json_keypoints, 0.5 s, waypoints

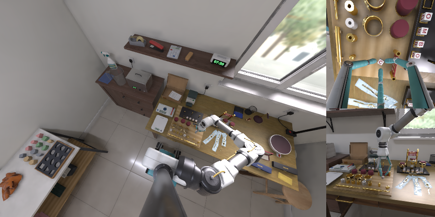R 450 -221 49, 0 0 -100, 92 -40 0, 30, tips 0 -21 200, 18 11 200, -19 11 200. Base. Camera 33 14 1256, 39 17 -91, 38 -92 -1
{"arm": {"points": [450.0, -221.1, 168.8, 426.9, -210.6, 48.9, 472.7, -230.6, 48.7], "thumb": [0.0, -21.5, 199.9], "index": [18.2, 10.8, 199.7], "middle": [-18.6, 10.7, 199.7]}, "base": [0.0, 0.0, 0.000]}

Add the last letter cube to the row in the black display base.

{"arm": {"points": [449.3, -221.2, 147.6, 426.4, -210.6, 27.7, 471.6, -232.2, 27.6], "index": [18.3, 11.0, 199.6], "middle": [-18.7, 10.9, 199.6]}}
